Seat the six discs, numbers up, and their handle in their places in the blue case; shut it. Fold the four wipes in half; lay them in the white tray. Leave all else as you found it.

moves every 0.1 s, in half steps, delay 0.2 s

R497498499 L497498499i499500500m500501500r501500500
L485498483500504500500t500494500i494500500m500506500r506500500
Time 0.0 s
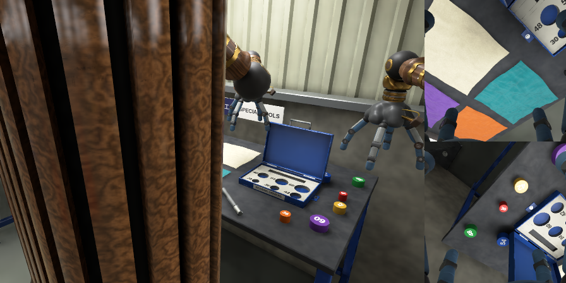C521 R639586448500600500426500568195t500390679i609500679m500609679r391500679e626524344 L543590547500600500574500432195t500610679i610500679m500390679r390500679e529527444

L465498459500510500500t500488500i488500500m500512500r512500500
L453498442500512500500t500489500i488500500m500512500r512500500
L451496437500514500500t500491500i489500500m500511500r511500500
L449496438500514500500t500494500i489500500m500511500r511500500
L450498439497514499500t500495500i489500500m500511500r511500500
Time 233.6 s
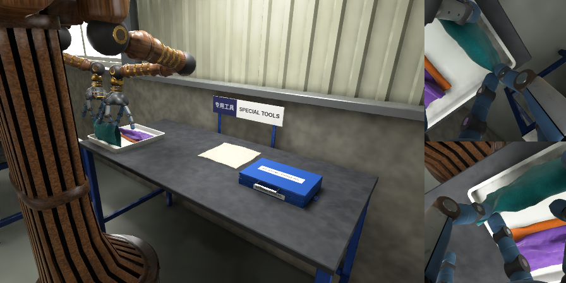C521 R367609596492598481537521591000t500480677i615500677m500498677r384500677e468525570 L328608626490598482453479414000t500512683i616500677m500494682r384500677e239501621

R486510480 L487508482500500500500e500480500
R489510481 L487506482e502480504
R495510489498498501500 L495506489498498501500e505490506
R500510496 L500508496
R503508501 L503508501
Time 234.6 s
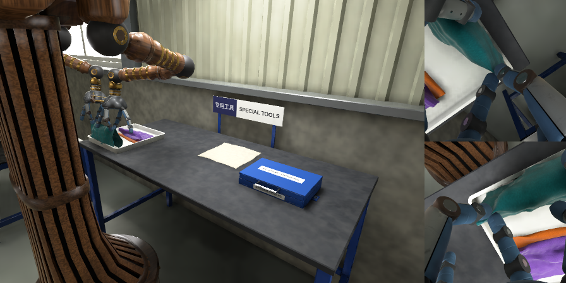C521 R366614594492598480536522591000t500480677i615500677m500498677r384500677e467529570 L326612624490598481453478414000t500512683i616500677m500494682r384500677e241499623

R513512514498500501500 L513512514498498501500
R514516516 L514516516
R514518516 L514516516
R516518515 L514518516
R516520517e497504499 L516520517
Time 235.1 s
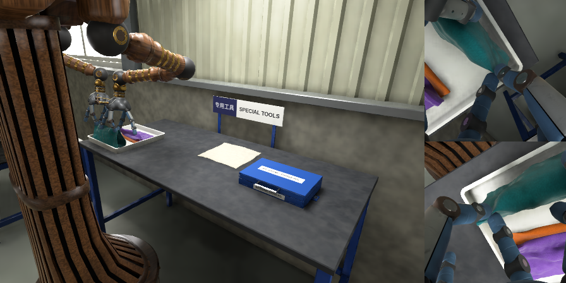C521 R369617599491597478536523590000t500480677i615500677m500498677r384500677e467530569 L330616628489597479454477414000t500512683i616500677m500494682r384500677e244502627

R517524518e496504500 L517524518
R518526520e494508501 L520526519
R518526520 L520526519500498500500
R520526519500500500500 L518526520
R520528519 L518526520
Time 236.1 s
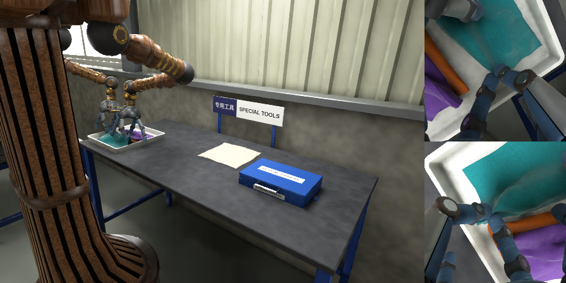C521 R378631610491597477535524590000t500480677i615500677m500498677r384500677e466536567 L339630640489597479455476414000t500512683i616500677m500494682r384500677e255516636

R511516510 L510516513501498502500e518520510
R508514507 L509512509e512514508
R505510506 L507510506
R504508505 L506508504
R506508504 L505506502
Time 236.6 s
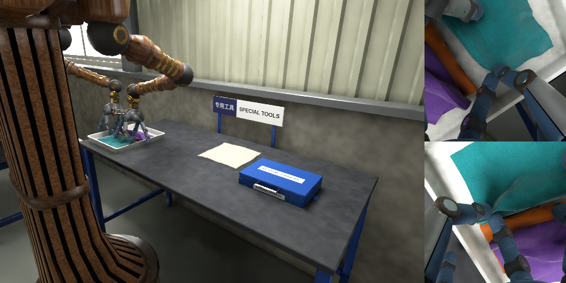C521 R382637614492597477535524591000t500480677i615500677m500498677r384500677e465538567 L342635644489597478456475414000t500512683i616500677m500494682r384500677e259521638

L503504501
L500500500
R499498498500500500500
hold
Rm500468474 Lm500543468
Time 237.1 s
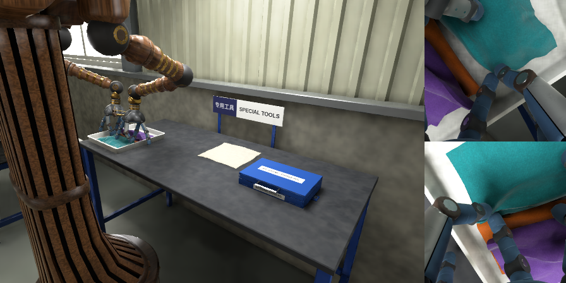C521 R383639615492597478535524591000t500480677i616500677m500498677r384500677e465539567 L343637645489597478456475414000t500512683i616500677m500494682r384500677e260522639

R501496497t500517490i508500496m500480483r492500496 Lt500474483i508500496m500530479r492500496
Rt500507497i517500491m500508499r483500491 L502496499t500494492i517500491m500506492r480500489
R502494499t500499501i528500482m500521501r473500482 L502494499t500507496i523500486m500485499r478500487
R502494499t500496503i522500484m500523502r477500484 L502494499t500512497i518500489m500483497r480500486
Ri512500490m500521502 Lt500513499i514500490m500481498r486500489
R501496497t500498501i506500495m500509501 L502494499t500505500i509500493m500491499
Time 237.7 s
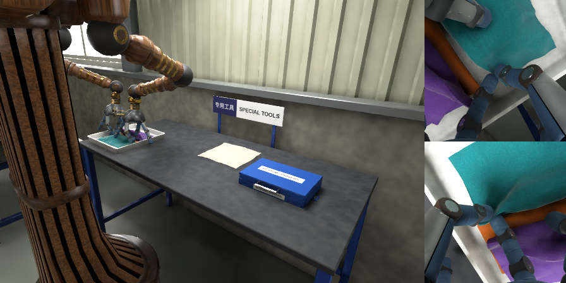C521 R383638615492597477535524591002t500483676i632500669m500505677r368500669e465538567 L343637645489597478456476414001t500512679i631500669m500492679r368500668e260522639

R502496499 Lm500498501
R504496500 L501496502r499500499
R504496500m500499500 L501498502
R504496500 L503496501
R504498500 L503496501
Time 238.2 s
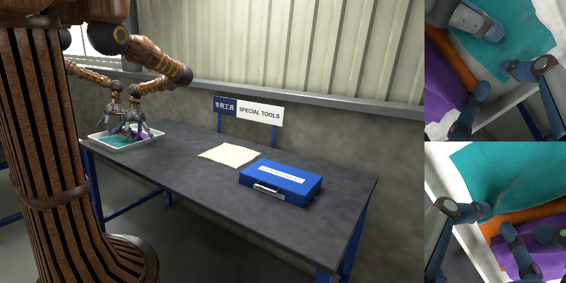C521 R383637616492597477535524591025t500478679i647500657m500523678r354500657e465538567 L344636645489597478456476414026t500523679i645500658m500477679r354500658e261522640

R504498500 L503496503
R504498498
R504498500 L503498501
R504496500 L501496502
R504494500 L502494504
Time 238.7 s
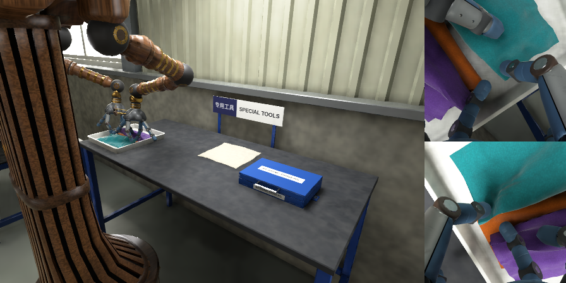C521 R384637616491597477535524591024t500478679i646500657m500522678r354500657e466538567 L344635647489597478456476414025t500522679i646500658m500478679r354500657e261521640

R507486501 L504486505
R511478504e504484505 L506478508
R511472506e505478506 L507472510
R511470506 L507470510
R508462503 L502462505
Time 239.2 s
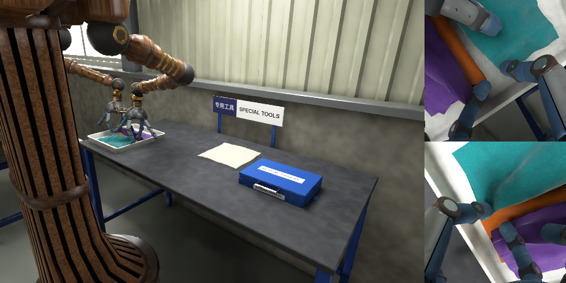C521 R386634618491597477535524590024t500478679i646500657m500522678r354500657e467536567 L345633649489597478456476414025t500522679i646500658m500478679r354500657e262520641

R503452497 L498452501e495470502
R500446496 L497446499e492466502
R501450497 L498450496e494472501
R503470497 L499468498e499482503
L499490498
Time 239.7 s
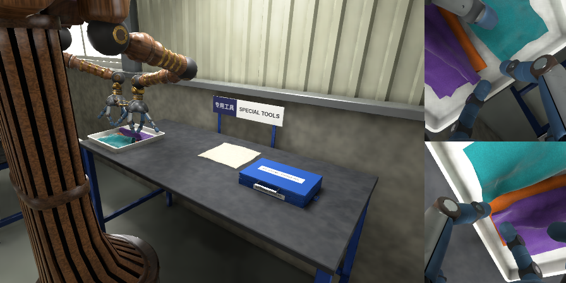C521 R388623619492597478535524591024t500478679i646500657m500522678r354500657e470530567 L346622651489597479456476413025t500522679i646500658m500478679r354500657e260513641

hold
hold
R519500480505500498500t500496500m500503500 L524500485505500496500t500503500m500497500
R543500465514500496500t500491500m500509500 L548500469512502492500t500508500m500492500
R553498458515500495500t500486500m500514500e561486465 L559502462516502492500t500513500m500486500
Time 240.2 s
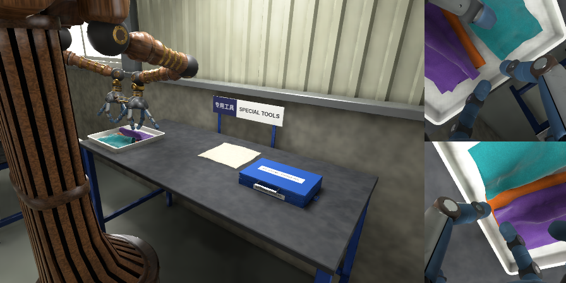C521 R388620619492597477535524590024t500478679i646500657m500522678r354500657e471528567 L346618651489597478456476414025t500522679i646500658m500478679r354500657e260511642

R553498458515500495500t500483500m500518501 L560502464515500493500t500516500m500483500
R552502459515500493500t500483500m500518501 L557504467515500493500t500517500m500482500
R551502461515498493500t500489500 L555504466514502492500
R551500461513498494500e549488462 L555504466514502492500e531526514
R552500461513500494500e549484458 L557502467514500492500e540526519
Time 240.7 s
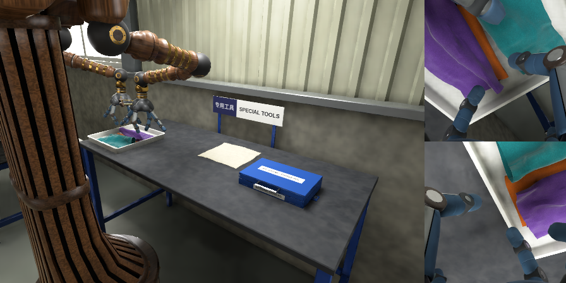C521 R401620609496600491536510593062t500458679i646500657m500540679r354500658e487526557 L361619643495599491454489412061t500541679i646500658m500460679r354500657e266516645

R567500465e553488452 L570502466509500496500e559532528
R583502469502500499500e556488444 L583500466504500498500e580536536
R589502474500500500500e554486440 L591500469e589536536
R589502473e549486440 L590502470e594532532
R586500472e547486439 L587502469e594530527
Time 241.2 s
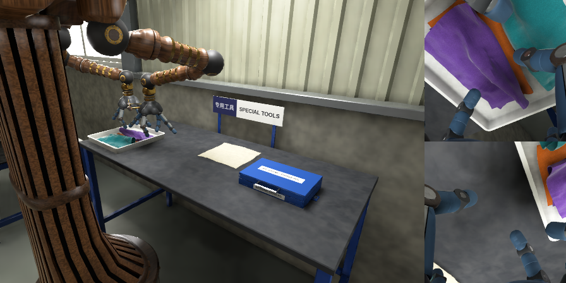C521 R419621600500600500535500594074t500453679i646500657m500547679r354500658e502522544 L379621635500600500454500411074t500547679i646500658m500453679r354500657e280525651

R586500472e544484438 L587500469e596530522
R589500473e542484437 L587500469e596526518
R589502473e537484437 L587500469
R587502473e533484438 L589500468
R587502473e530484440 L587502469
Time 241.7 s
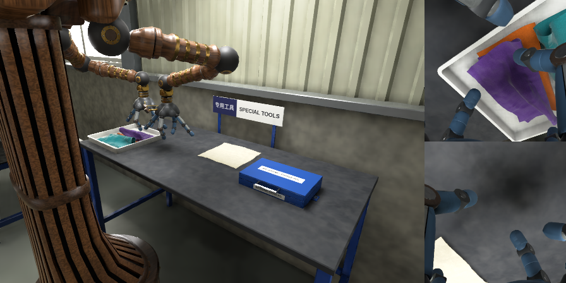C521 R440621594500600500535500594074t500453679i646500657m500547679r354500658e515518526 L401621628499600500454499411074t500547679i646500658m500453679r354500657e306532658

R589500473e527486439 L588502471
R588500471e524486438 L588500471
R587500473e522484442 L587500469
R587502473e518488443 L587500469
R587502473e516490444 L587502469
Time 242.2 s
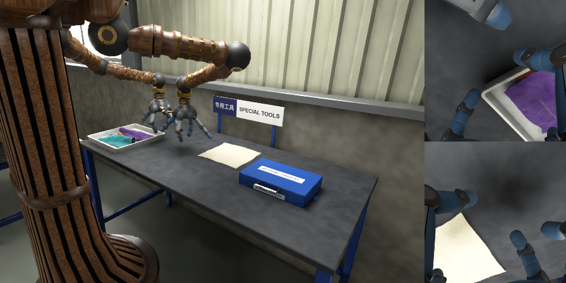C521 R465622587500600500535500594074t500453679i646500657m500547679r354500658e524513508 L425622621499600500454499411074t500547679i646500658m500453679r354500657e333537659

R587500473e513488448 L588500471
R587500473e511490451 L585500470
R587500473e509490456 L586500472
R585502474e507492462 L586502472
R585500474e506492460 L585502470
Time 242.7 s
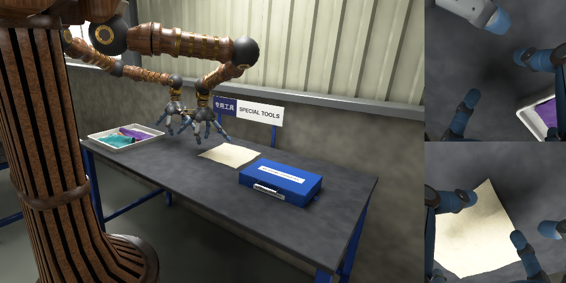C521 R491623580499600500535500594074t500453679i646500657m500547679r354500658e528509492 L452623612499600500454499411074t500547679i646500658m500453679r354500657e358539654

R587500473e504498461 L586500472
R587500473e503498468 L586500472
R583500475e502498475 L586500472
R584500477e501502478 L584500472
R585500474e500506476 L584500472
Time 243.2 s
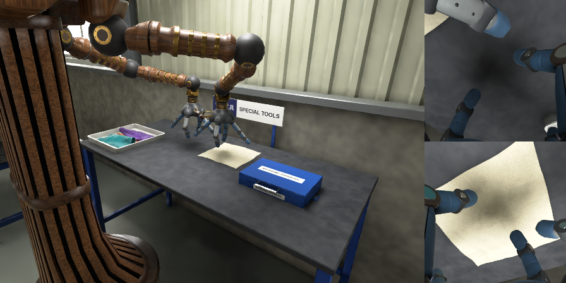C521 R516624572499600500535501594074t500453679i646500657m500547679r354500658e530507480 L476623604499600500454499411074t500547679i646500658m500453679r354500657e382539644

R585500474e500506480 L586500472
R585500474e500504485 L586500472
R578502478e499508494 L579502475
R547510487 L547512487
R514522496 L514522498
